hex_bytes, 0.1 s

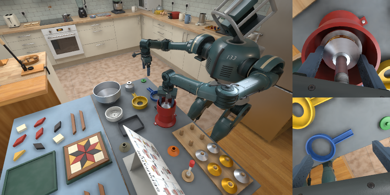R -22 567 1013, -1 100 0, -29 0 96, 110. L 105 630 690, -1 100 0, -96 -1 28, 63. Base. Camera 779, -2 64 77, 100 4 0

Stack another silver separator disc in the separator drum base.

8008008008008008000008048028088017E67FF4A9800800800
